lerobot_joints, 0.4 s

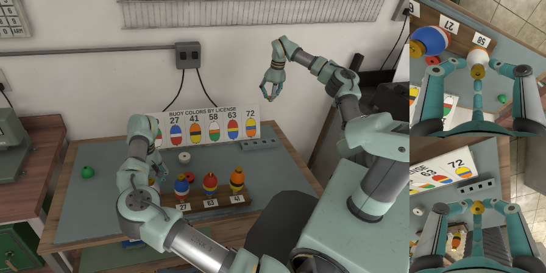R joints 122 62 -114 62 -123 125 -50, 489 -571 283, 1 0 -100, -100 -7 -1, 21, tips 0 -19 146, 15 10 146, -16 9 145. L joints 96 14 -90 63 -123 114 115, 609 86 188, 0 0 -100, -23 97 0, 47, tips 0 31 146, 27 -16 147, -27 -16 146. Torso joints 287. Base. Camera 104 456 890, 46 -62 -63, -79 -61 3
{"right_j1.pos": 122.0, "right_j2.pos": 62.4, "right_j3.pos": -114.0, "right_j4.pos": 61.9, "right_j5.pos": -123.3, "right_j6.pos": 124.6, "right_j7.pos": -50.0, "right_grip.pos": 15, "right_thumb_x.pos": 0.0, "right_thumb_y.pos": -18.7, "right_thumb_z.pos": 145.5, "right_index_x.pos": 15.5, "right_index_y.pos": 9.6, "right_index_z.pos": 145.6, "right_middle_x.pos": -16.5, "right_middle_y.pos": 9.0, "right_middle_z.pos": 145.1, "left_j1.pos": 95.8, "left_j2.pos": 14.4, "left_j3.pos": -90.4, "left_j4.pos": 63.4, "left_j5.pos": -123.1, "left_j6.pos": 113.9, "left_j7.pos": 115.1, "left_grip.pos": 33, "left_thumb_x.pos": 0.0, "left_thumb_y.pos": 31.4, "left_thumb_z.pos": 146.5, "left_index_x.pos": 27.2, "left_index_y.pos": -15.9, "left_index_z.pos": 146.8, "left_middle_x.pos": -27.3, "left_middle_y.pos": -15.5, "left_middle_z.pos": 146.3, "t1.pos": 287.3, "forward.pos": 0.0, "left.pos": 0.0, "turn_left.pos": 0.0}

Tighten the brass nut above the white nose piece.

{"right_j1.pos": 121.1, "right_j2.pos": 62.0, "right_j3.pos": -108.7, "right_j4.pos": 83.7, "right_j5.pos": -120.7, "right_j6.pos": 124.7, "right_j7.pos": -37.3, "right_grip.pos": 4, "right_thumb_x.pos": 0.0, "right_thumb_y.pos": -2.7, "right_thumb_z.pos": 137.5, "right_index_x.pos": -5.6, "right_index_y.pos": -3.6, "right_index_z.pos": 132.2, "right_middle_x.pos": 4.1, "right_middle_y.pos": -2.4, "right_middle_z.pos": 132.6, "left_j1.pos": 93.5, "left_j2.pos": 14.2, "left_j3.pos": -85.6, "left_j4.pos": 63.1, "left_j5.pos": -129.4, "left_j6.pos": 118.4, "left_j7.pos": 159.1, "left_grip.pos": 17, "left_thumb_x.pos": 0.0, "left_thumb_y.pos": 19.1, "left_thumb_z.pos": 146.5, "left_index_x.pos": 16.2, "left_index_y.pos": -9.9, "left_index_z.pos": 146.8, "left_middle_x.pos": -16.8, "left_middle_y.pos": -10.2, "left_middle_z.pos": 146.3, "t1.pos": 287.3, "forward.pos": 0.0, "left.pos": 0.0, "turn_left.pos": 0.0}
